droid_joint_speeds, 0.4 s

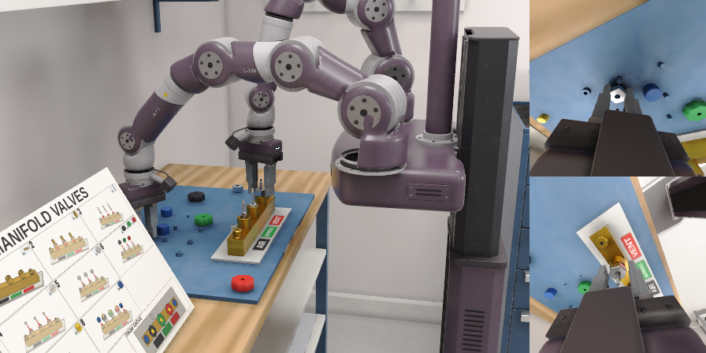R joints -22 16 39 109 -1 15 132, 341 -78 95, 0 0 -100, -94 34 0, 38. L joints -11 63 16 57 0 44 -22, 571 93 31, 0 0 -100, -54 -84 0, 27. Torso joints 793. Base. Camera -32 1356 590, 23 -93 -30, -97 -24 -2

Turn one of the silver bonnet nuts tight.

[0.01, -0.01, 0.00, 0.00, 0.05, 0.00, -2.15, 0.60, 0.00, 0.00, 0.00, 0.00, 0.00, 0.00, 0.00, 0.76, 0.000, 0.000, 0.000, 0.000]
